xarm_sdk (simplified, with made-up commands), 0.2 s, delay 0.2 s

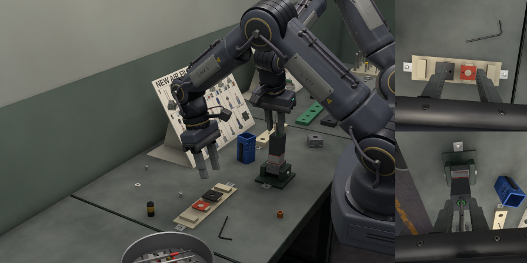R 365 -101 177, -5 -25 -97, 98 -18 0, 24. L 486 106 121, -27 5 -96, 19 98 0, 47. Base. Camera 77 1126 721, 36 -84 -41, -92 -39 -2
right.set_servo_cartesian([365.4, -101.1, 177.2, 180.0, 14.6, 79.5])
right.set_gripper_position(184)
left.set_servo_cartesian([485.6, 105.6, 120.7, 180.0, -16.2, 169.3])
left.set_gripper_position(361)
base.move(0.0, 0.0, 0.0)

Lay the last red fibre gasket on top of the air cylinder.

right.set_servo_cartesian([364.6, -109.3, 252.1, 180.1, 15.4, 74.7])
right.set_gripper_position(470)
left.set_servo_cartesian([523.7, 119.7, 79.6, 180.0, -20.0, 169.3])
base.move(0.0, 0.1, 0.0)
